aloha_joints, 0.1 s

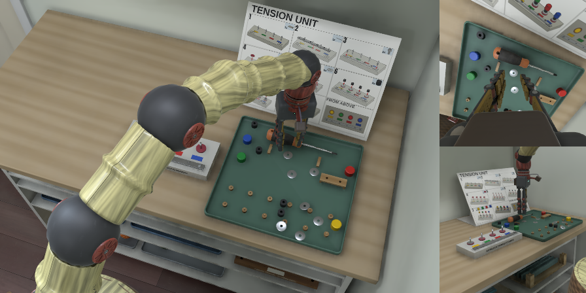R joints 7 33 22 66 1 59 -48, 736 -79 75, -1 1 -100, 65 -76 -1, 37. Torso joints 141. Camera 35 -401 1153, 44 35 -83, 60 -80 -3
[0.116, 0.577, 0.383, 1.147, 0.009, 1.034, -0.833, 0.28, 0.141]

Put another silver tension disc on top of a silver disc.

[0.118, 0.586, 0.391, 1.146, 0.004, 1.012, -0.833, 0.28, 0.141]
